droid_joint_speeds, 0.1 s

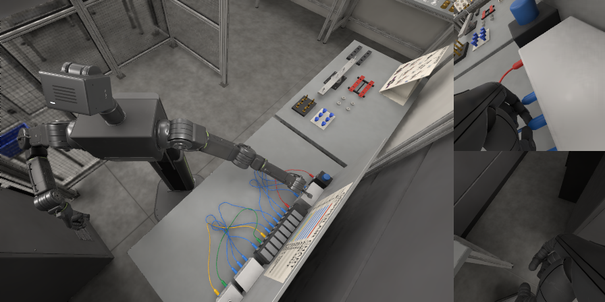R joints -36 57 7 130 52 -60 86, 315 -270 138, -6 71 -70, 63 -52 -58, 10, tips 14 23 91, 14 55 92, 6 37 62, -8 34 55, -18 33 50. L joints -6 50 42 37 12 -67 93, 140 781 52, 20 1 -98, 80 -58 16, 0, tips 9 -34 90, 16 -46 92, 6 -38 53, -8 -36 47, -19 -35 43. Torso joints 933. Base. Camera 476 355 1160, -46 3 -89, 2 100 2

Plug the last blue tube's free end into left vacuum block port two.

[-0.02, 0.00, 0.02, 0.00, 0.01, 0.01, -0.01, 0.87, 0.000, 0.000, 0.000, 0.000, 0.000, 0.000, 0.000, 0.000, 0.000, 0.000, 0.000, 0.000, 0.000, 0.000, 0.000, -0.37, -0.17, 0.21, 0.51, 0.06, -0.21, 0.07, 1.00, -0.011, 0.060, 0.033, -0.016, -0.053, 0.037, 0.000, 0.005, 0.014, 0.000, 0.000, 0.000, 0.000, 0.000, 0.000, 0.000, 0.000, 0.000, 0.00]
